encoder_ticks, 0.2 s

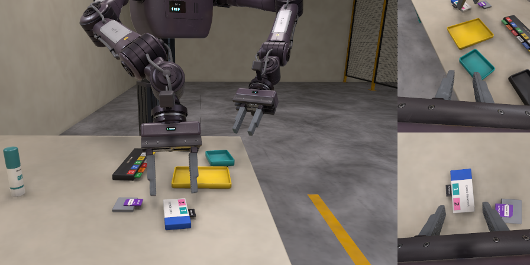R joints 54 29 -49 39 -38 -38 85, 722 -377 33, 45 -21 -87, -42 -91 0, 64. L joints 79 16 -120 73 -6 3 -95, 592 -97 75, 33 -69 -64, -90 -43 0, 32. Torso joints 785. Camera 1196 -629 294, -81 52 -28, 54 84 0
2662,2374,1491,2487,1616,1611,3021,64,2948,2234,688,2883,1982,2082,972,32,785

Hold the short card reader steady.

2661,2357,1483,2450,1643,1630,3001,64,2948,2234,687,2883,1982,2082,972,32,785
